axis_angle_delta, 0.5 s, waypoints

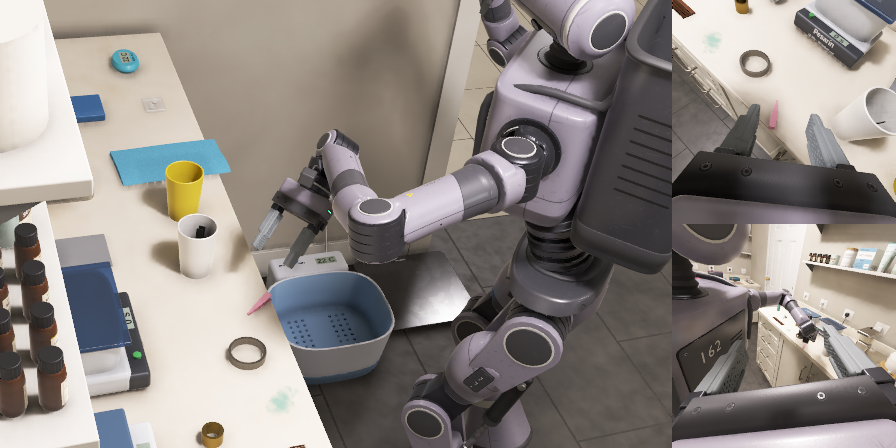R 303 -112 391, -19 98 -7, 92 20 33, 94. L 383 446 96, 14 75 -65, 99 -16 3, 58. Camera -231 1797 1374, 27 -73 -63, -89 -44 12

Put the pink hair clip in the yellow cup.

right position: 0.0 0.0 0.0
left position: -0.9 0.5 -2.2; rotation: 0.98 0.03 -0.19 7.1
